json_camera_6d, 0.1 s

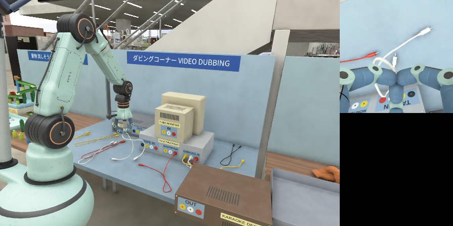R -247 111 1093, -4 96 29, -32 -28 90, 1, tips 0 -8 133, 7 4 134, -8 4 133. Base. Camera 622, 4 -96 -29
{"arm": {"position": [-0.247, 0.111, 1.093], "rotation": [-0.947, 0.053, -0.316, -0.318, -0.284, 0.905], "gripper": 0.001, "thumb": [0.000, -0.008, 0.133], "index": [0.007, 0.004, 0.134], "middle": [-0.008, 0.004, 0.133]}, "base": [0.000, 0.000, 0.000]}

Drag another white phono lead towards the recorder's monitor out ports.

{"arm": {"position": [-0.226, 0.153, 1.082], "rotation": [-0.948, 0.058, -0.314, -0.318, -0.282, 0.905], "gripper": 0.000, "thumb": [0.000, -0.002, 0.129], "index": [-0.003, -0.001, 0.127], "middle": [0.002, -0.001, 0.126]}, "base": [0.000, 0.000, 0.000]}
